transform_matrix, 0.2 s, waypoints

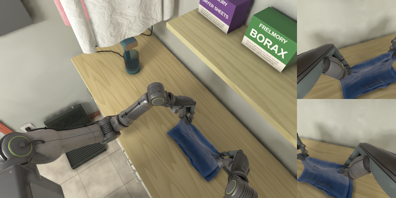R 758 -18 141, -7 56 -82, 99 11 -1, 0, tips 21 40 148, 20 59 149, 8 54 75, -12 51 67, -26 50 61. L 738 189 143, 3 -41 -91, -100 -9 1, 0, tips 18 -42 149, 20 -60 149, 7 -54 74, -12 -51 67, -26 -50 61. Camera 384 -138 1048, 23 49 -84, 87 -49 -5
right matrix: -0.082 0.994 -0.069 0.758 0.819 0.107 0.563 -0.018 0.567 -0.010 -0.823 0.141; gripper: 0.000; thumb: 0.021 0.040 0.148; index: 0.020 0.059 0.149; middle: 0.008 0.054 0.075; ring: -0.012 0.051 0.067; little: -0.026 0.050 0.061
left matrix: 0.089 -0.996 0.029 0.738 -0.907 -0.093 -0.411 0.189 0.411 0.010 -0.911 0.143; gripper: 0.000; thumb: 0.018 -0.042 0.149; index: 0.020 -0.060 0.149; middle: 0.007 -0.054 0.074; ring: -0.012 -0.051 0.067; little: -0.026 -0.050 0.061

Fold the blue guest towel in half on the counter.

right matrix: -0.082 0.995 -0.054 0.792 0.844 0.098 0.528 -0.015 0.531 -0.002 -0.848 0.101; thumb: 0.022 0.071 0.135; index: 0.026 0.030 0.134; middle: 0.008 0.053 0.075; ring: -0.013 0.051 0.066
left matrix: 0.090 -0.996 0.026 0.771 -0.929 -0.093 -0.357 0.192 0.358 0.008 -0.934 0.103; thumb: 0.021 -0.075 0.135; index: 0.026 -0.032 0.135; middle: 0.007 -0.053 0.074; little: -0.025 -0.049 0.061
